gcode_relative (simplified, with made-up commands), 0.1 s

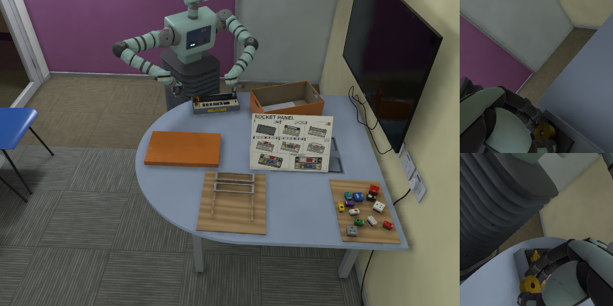R 322 -301 130, 0 0 -100, -18 98 0, 16, tips 12 24 104, 20 53 105, 5 54 105. L 430 48 59, -1 -1 -100, 75 -66 0, 16, tips 14 -23 104, 19 -52 106, 5 -50 105. Base. Camera 2024 -1199 1419, -58 45 -68, 60 80 2

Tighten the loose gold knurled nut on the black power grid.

T1 G91 G1 X0.0 Y0.0 Z0.0 A0.0 B0.0 C0.0 S1.5
T2 G91 G1 X0.4 Y0.5 Z0.0 A0.1 B0.2 C-9.8 S1.2
